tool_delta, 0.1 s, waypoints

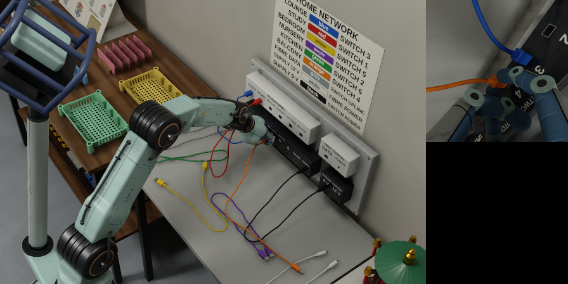R 178 1351 1392, 44 82 37, 65 -58 49, 19, tips 0 28 102, 13 1 145, -12 0 143. Base. Camera 1465, 0 70 72, 100 -1 0

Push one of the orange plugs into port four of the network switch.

R501505503500500500501t500500501i475497485m525500486 B500500500
